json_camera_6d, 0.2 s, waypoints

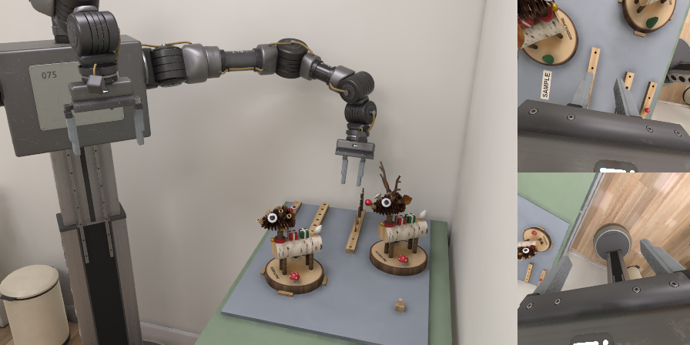R -292 -57 957, 2 92 38, -90 18 -40, 110. L 278 26 1479, -12 99 6, -95 -14 28, 35. Base. Camera 1662, -2 -92 -38
{"right": {"position": [-0.292, -0.057, 0.957], "rotation": [0.438, 0.337, -0.834, -0.899, 0.183, -0.398], "gripper": 0.110}, "left": {"position": [0.278, 0.026, 1.479], "rotation": [-0.282, 0.024, -0.959, -0.951, -0.137, 0.277], "gripper": 0.035}, "base": [0.000, 0.000, 0.000]}

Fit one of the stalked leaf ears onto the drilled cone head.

{"right": {"position": [-0.291, -0.057, 0.957], "rotation": [0.438, 0.337, -0.833, -0.899, 0.182, -0.399], "gripper": 0.110}, "left": {"position": [0.309, 0.085, 1.535], "rotation": [-0.280, -0.125, -0.952, -0.950, -0.106, 0.294], "gripper": 0.035}, "base": [0.000, 0.000, 0.000]}
